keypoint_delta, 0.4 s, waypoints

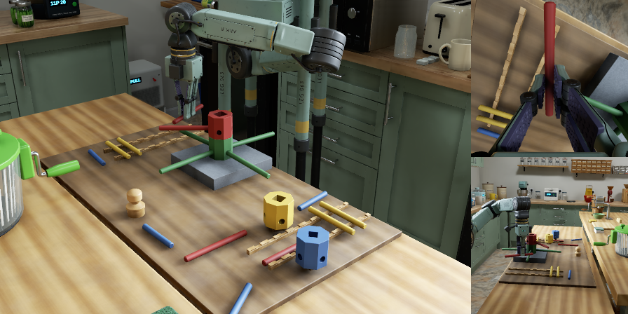R -138 517 1393, -1 100 0, 89 1 -46, 11. Base. Camera 621, 0 43 90, 100 1 0

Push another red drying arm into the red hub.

R589473452503500489500499510 B500500500
